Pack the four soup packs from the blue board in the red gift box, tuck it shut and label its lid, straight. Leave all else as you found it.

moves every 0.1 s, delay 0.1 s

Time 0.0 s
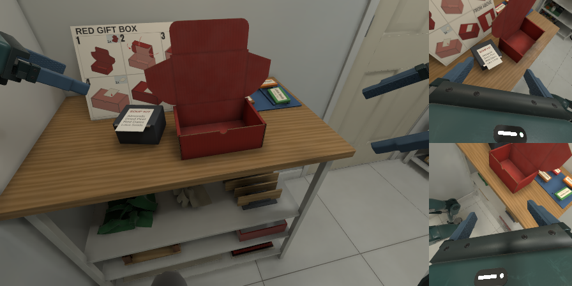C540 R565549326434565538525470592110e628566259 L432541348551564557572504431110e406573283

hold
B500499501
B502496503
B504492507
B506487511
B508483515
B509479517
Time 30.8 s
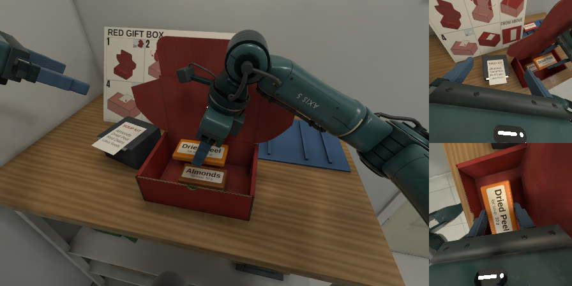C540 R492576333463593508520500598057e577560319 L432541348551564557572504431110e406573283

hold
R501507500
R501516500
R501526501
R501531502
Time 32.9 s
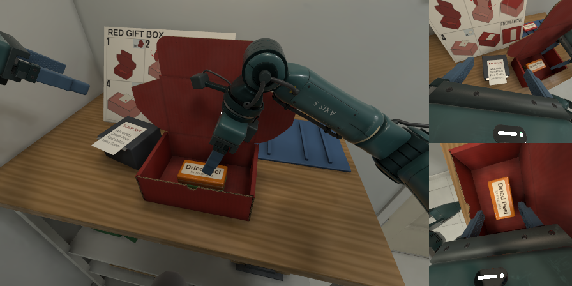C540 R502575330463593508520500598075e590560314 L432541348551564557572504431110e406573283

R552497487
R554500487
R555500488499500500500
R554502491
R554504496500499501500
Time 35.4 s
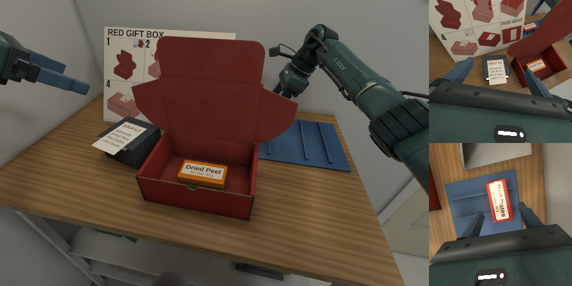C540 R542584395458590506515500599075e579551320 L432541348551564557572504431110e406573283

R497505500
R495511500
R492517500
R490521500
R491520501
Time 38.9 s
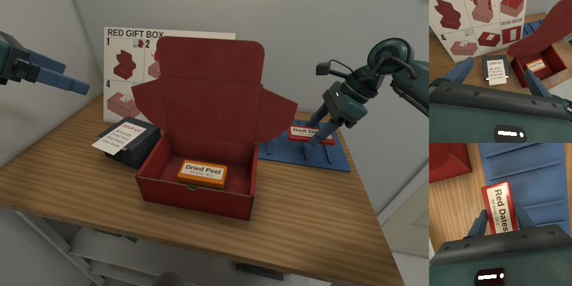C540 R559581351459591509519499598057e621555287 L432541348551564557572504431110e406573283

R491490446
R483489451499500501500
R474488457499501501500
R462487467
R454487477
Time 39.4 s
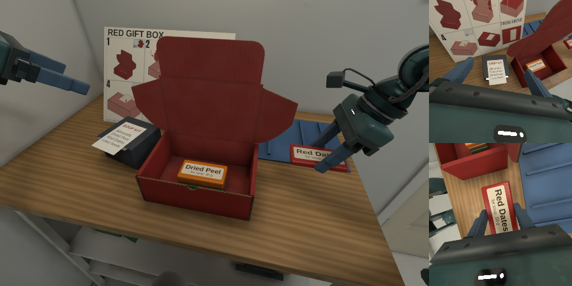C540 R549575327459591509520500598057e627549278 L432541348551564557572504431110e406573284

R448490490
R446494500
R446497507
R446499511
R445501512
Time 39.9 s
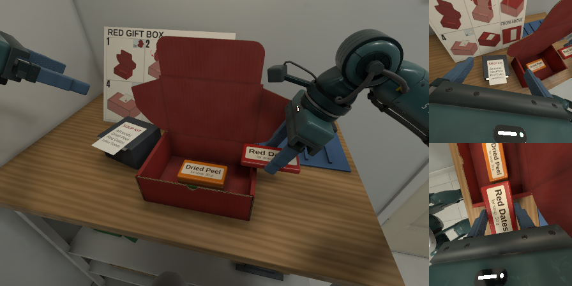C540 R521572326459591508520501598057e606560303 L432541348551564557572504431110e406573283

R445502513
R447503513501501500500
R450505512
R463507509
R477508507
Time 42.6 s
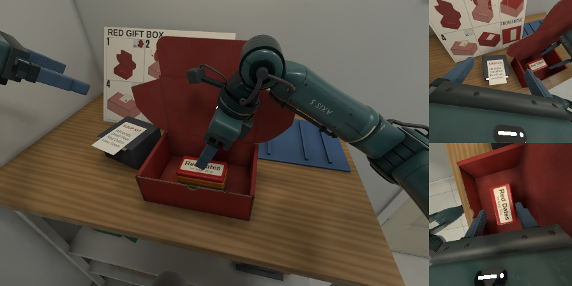C540 R494570331459591509521500598055e580558319 L432541348551564557572504431110e406573283

R499481497499499498500e497482505
R500491499e501487502
hold
hold
hold
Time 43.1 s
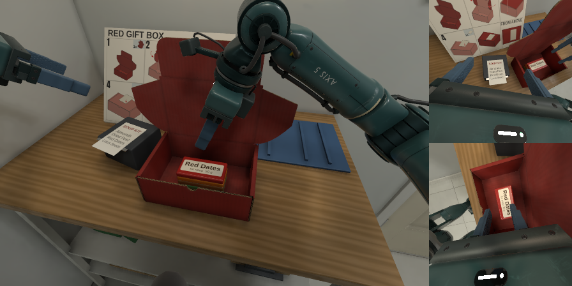C540 R494564330462592507520500598040e579553320 L432542348551564557572504431110e406574283

B498502496
B493507483
B487513465
B481519449
B477523440
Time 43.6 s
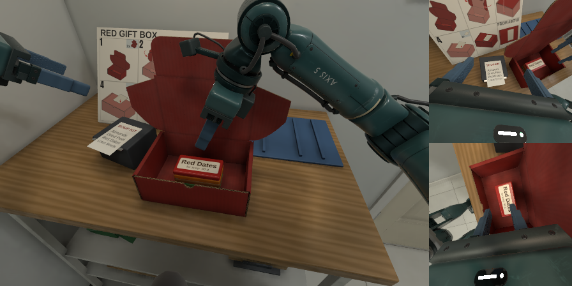C540 R494564330462592507520501598040e580553317 L432542348551564557572504431110e407574284

B475526435
B476525437
R499500500 B479522445
B485515459
B492509476
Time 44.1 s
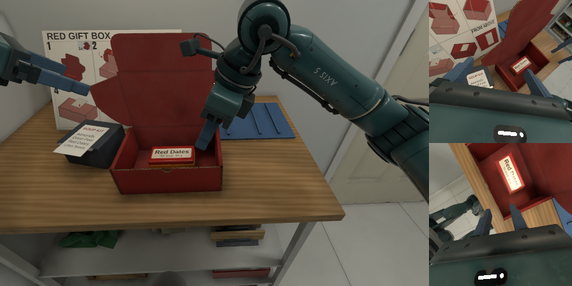C540 R494564330462592508520500598040e579553319 L432542348551564557572504431110e406574284

hold
hold
hold
hold
hold
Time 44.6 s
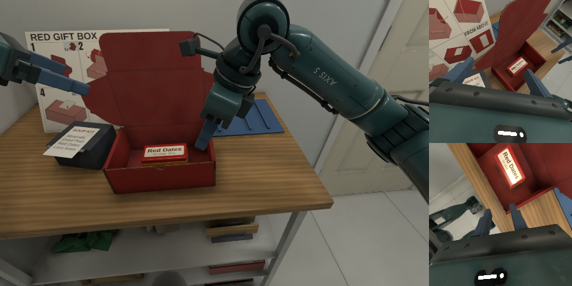C540 R494564330462592507520500598040e579553320 L432542348551564557572504431110e406574283

R505494507500498500494 L496497504508501507460e487498492
R511487515500496500500e509487499 L492494509517501515460e480499487
R519478525500494501500e514479498 L487490514528502525460e480502484
R523473532500492501500e512477498 L484486517535503533460
R526470536500491501500e510473498 L484483515536504538460
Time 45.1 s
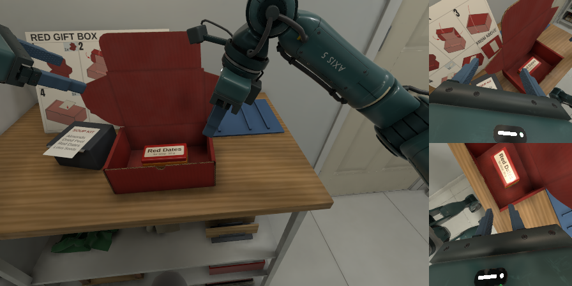C540 R500557338461592505513500599034e583546319 L428539352536557574564543436081e398574277

R525471537500491500500e505473499 L486482511535504540460e488511481
R522475539500491500500e499473500 L489482508533504542466e489513480
R515481540500491501500e490476503 L491484507531503543500
R508489543501491501500 L493487506530502545500
R502496543501492500500 L496488504530501545500
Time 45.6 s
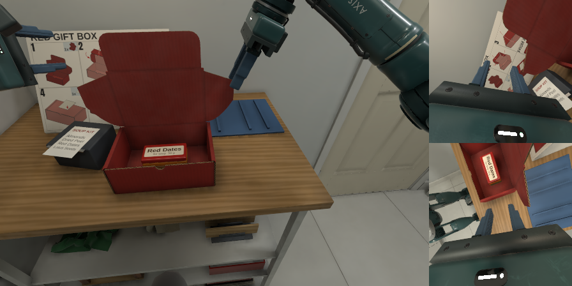C540 R510544359459591498496501600034e580533320 L421530358511520597500598480036e391580265

R499501532501494499500 L498491503529501545500
R498502519 L499493503529501545500
R498502508501499500500 L500493502529501545500
R499501503 L501494502530500545500
L502495501530500545500
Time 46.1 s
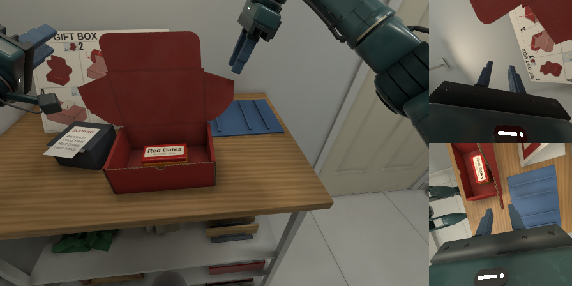C540 R510544371460591495489500599034e573531322 L420526359514476596426562526034e384582251

L503496500531501545500
L504496498532502545500
L506497497532503545500
L507498496532503545500
L507500496531503544500e500486518
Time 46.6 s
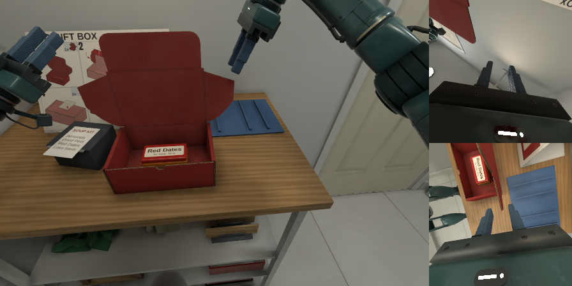C540 R510544371460591496489500599034e573531322 L422524359549453573413468537034e380576251

L507502496531504544500
L506504497531505544500
L504505498530506544500
L502506498530507544500
L500506499531509544500
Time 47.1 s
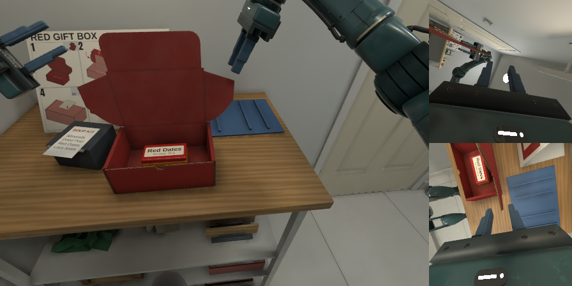C540 R510544371460591496489500599034e573531322 L424525358586476545472404503034e382563264

L499506500530511544500
L499506501529513543500
L498506501529516542500
L498507502528519541500
L498510503527522540500
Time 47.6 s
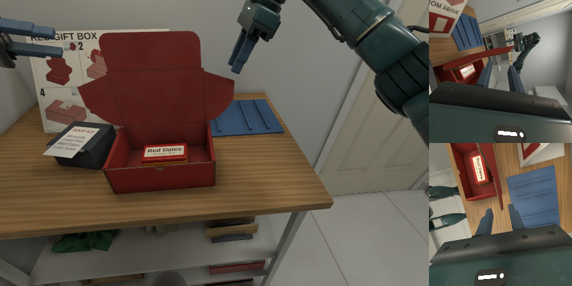C540 R510544371460591496489500599034e573531322 L424529358592531524540424449034e390541280

L499515505525525540500
L500520506523528539500
L500525507520531536500
L499528508517533534500
L498524507512528527500
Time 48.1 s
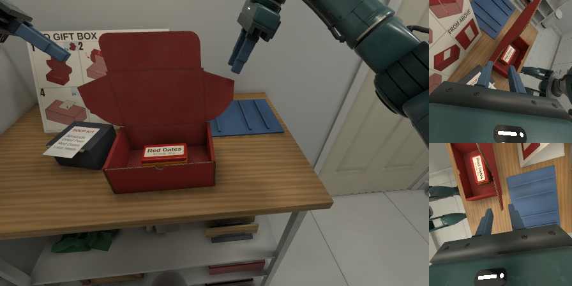C540 R510544371460591496489500599034e573531322 L423540361555583507529489405034e405524289

L498517505508520519500
L498509503504511510500
hold
hold
hold
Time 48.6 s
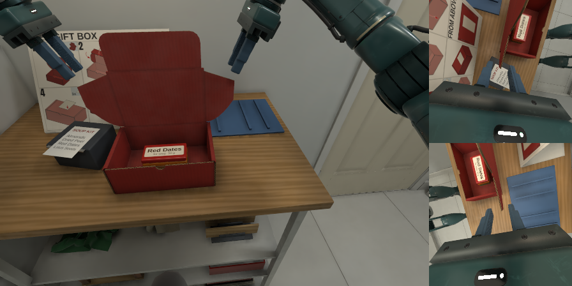C540 R510544371460591496489500599034e572531322 L423545362540591504511500401034e409523291

R498505500 L502505499
R496510499 L505511499
R493516499500501500500 L507517499
R491521499 L509520499
R491522499 L508521500
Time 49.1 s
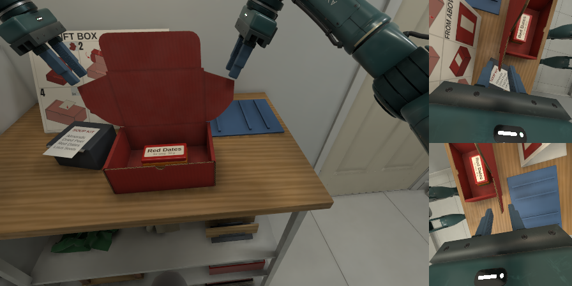C540 R507549371460591496490500599034e573534322 L425550362540591504511500401034e405529290

R492520499 L508519500
R494515500 L507516500
R496510500 L505511500
R497505500 L503505500
hold
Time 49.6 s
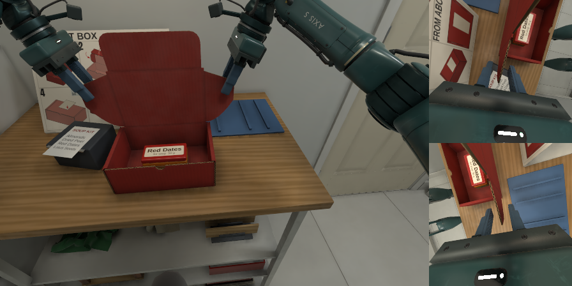C540 R504557370460591496490500599034e573538322 L428558362540591504511500401034e403534289

L500500500
R500500499500500500466 L499500500500501500466
hold
L500500500500500500500
hold
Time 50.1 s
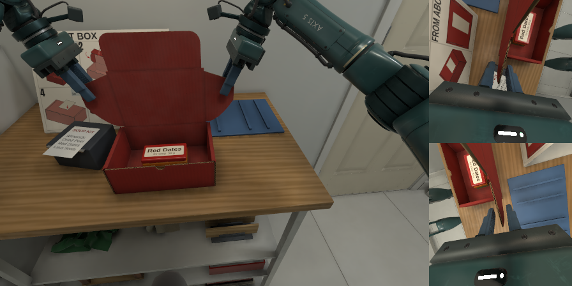C540 R504557370460591496490500599016e573538322 L428558362541591504511500401015e403533289

hold
hold
hold
hold
R500500498500506500500 L501500498500494500500
R500500496500512500500 L502500496500488500500
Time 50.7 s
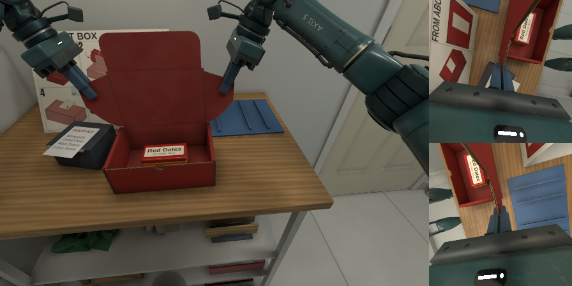C540 R504557370460591497491500600002e574538322 L428558362540591504512500401002e402534289

R500500493500518500500 L503500493501482500500
R499499492500523500500 L503500491500477500500
R497499490500526500500 L505500490500474499500
R496499490499527500500 L505500490500474499500
R495500490499528500500 L507500491500473500500
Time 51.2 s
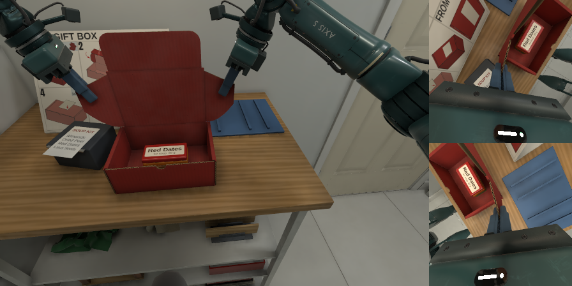C540 R503557366461591513529499596002e581540320 L430558358536591520549500413002e390538280

R495500491499527500500 L508500492500473500500
R494499491500526499500 L508500492500474499500
R493499491499526499500 L508500493500474499500
R492499492499526499500 L509500494500474500500
R491500493499527499500 L510500495500474500500
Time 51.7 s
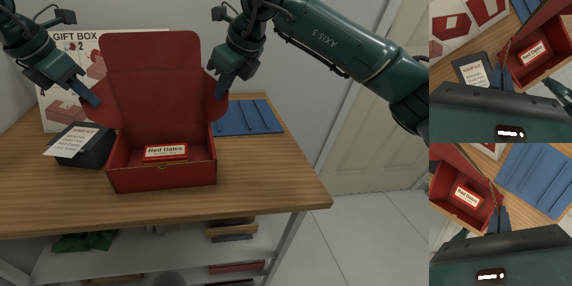C540 R501557361471591529571500571002e580538320 L434558354522591534584500446002e387538276

R490500494500527499500 L511500496500474500500
R490499494500527499500 L511500497501473500500
R490499495500526500500 L511500498501474500500
R490500494501525500500 L511501498502475500500
R490502493505523501500 L511503495506477499500
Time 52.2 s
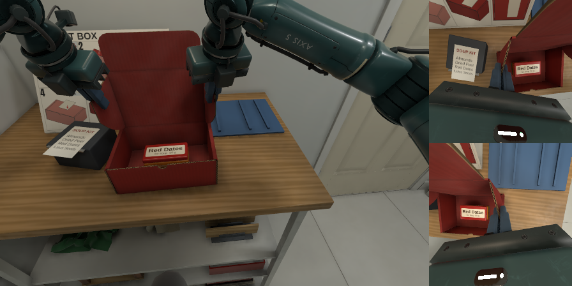C540 R496557358488591540596500528002e571534323 L439558352503591541600500492002e390536279

R491504490511521502500e488489501 L510506492512479500500
R494508486517515502500e496490500 L508510488518485500500
R498512484521508502500e501499500 L506513485522492501500
R500515484524503502500e503506500 L504516484524498502500
R500516485524500501500e501502500 L503517485524501502500
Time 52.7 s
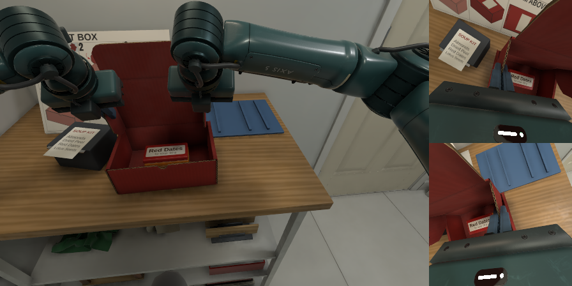C540 R493563352497575566600504500002e570534323 L443564346488575565598497521002e385542274

R500513487520499500500e498494500 L502515488520502502500
R500510491514499499500e496488500 L502510491513502501500
R500506496508499498500e495491500 L502506495507501501500
R499502499503499498500e496496500
hold
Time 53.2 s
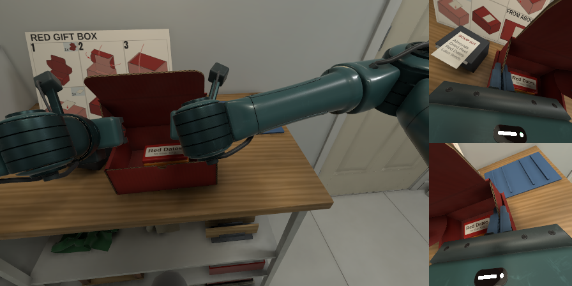C540 R494567346494555584600506503002e569530323 L443568341486554583598495519002e381548269

L501500500500502500500
hold
hold
L502500500500501500514
hold
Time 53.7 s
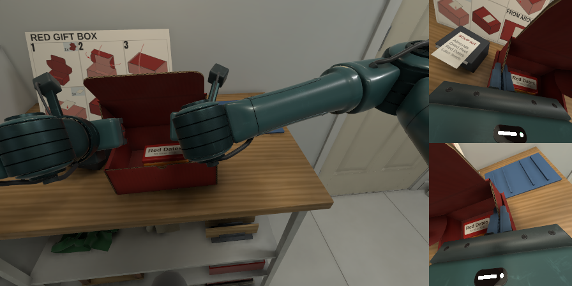C540 R494567346494555584600506503002e569530323 L443568341487554583598495519003e381548269

hold
hold
L499500499
L500496492
L501490485
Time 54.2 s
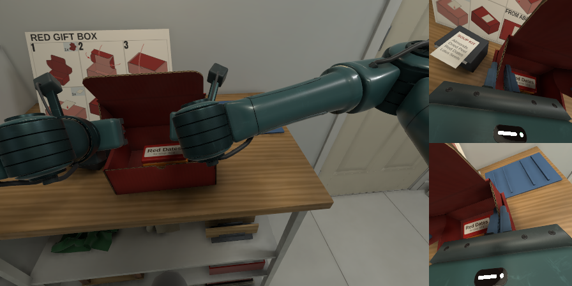C540 R494567346494555583600506504002e569530323 L443568341488554583598495518016e381547268

L500485480500502498500e492489490
L496484481499505494518
L489486489499509486500
L484488499499513479500
L481489504499514476500
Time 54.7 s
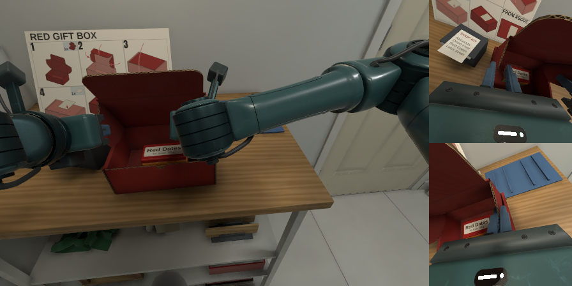C540 R494567346494555583600506504002e569530323 L441561333503556583598481509030e371544252

L480487505499515475500
L481487504498514475500
L482487504497512475500
L486488504494509476500
L491490503489506478500
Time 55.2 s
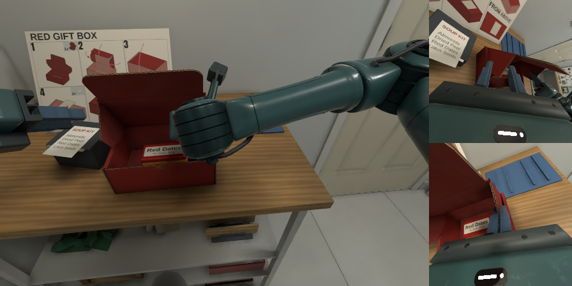C540 R494567346494555583600506504002e569530323 L431554335546546576579440488034e367544231

L499492501484504480500
L504494500481502481500
L506494499479502481500
L506494499477502481500e502498515
L507493499477501481500e503498516
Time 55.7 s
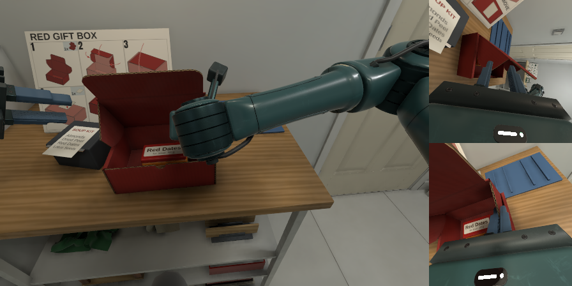C540 R494567346494555583600506504002e569530323 L431550335568545558551414508034e367544237

L507493500477501482500
L506493500477501482500
L505492500478501482500
L506492499478501482500
L506492500479502482500
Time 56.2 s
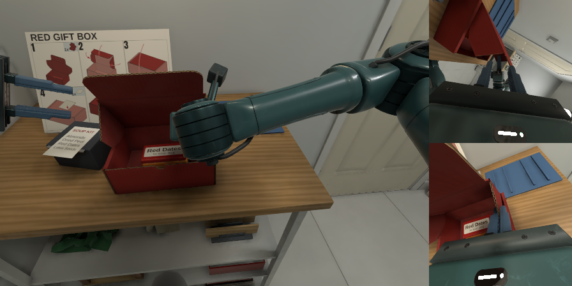C540 R494567346494555583600506504002e569530323 L435546335584539538520413544034e369546245

L505491500478502482500
L505491500478501482500
L506491501478501482500
L507492501479501483500
L511494502484501487500
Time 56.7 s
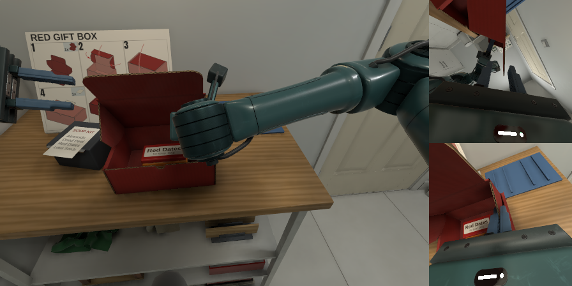C540 R494567346494555583600505504002e569530323 L438541335595520524495435576034e372549251

L517497503490500491500
L523500505495500495500
L526502505
L523503504
L517502503500500500466
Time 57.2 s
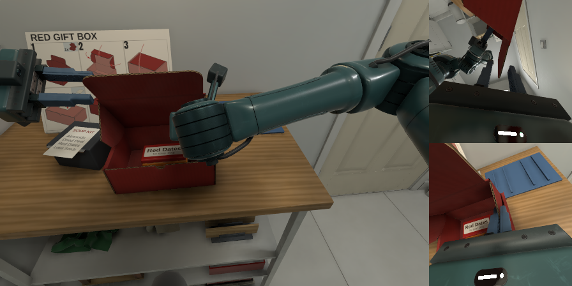C540 R494567346494555583600505504002e569530323 L448541337597512521489447584034e374551256

L509501502
hold
hold
hold
hold
